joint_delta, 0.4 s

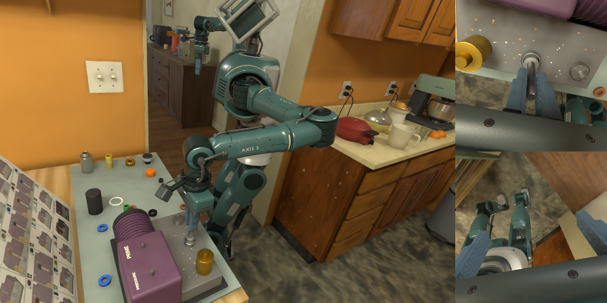R joints -1 123 35 136 -44 86 -125, 252 -243 346, 0 0 -100, 0 -100 0, 110. L joints 85 123 -95 109 90 -80 16, 180 592 131, 1 0 -100, 50 -86 1, 11. Torso joints 464. Base. Camera 157 1067 604, -8 -88 -47, -99 1 13

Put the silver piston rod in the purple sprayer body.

R500501500500500500500500 L498498491498498510500496
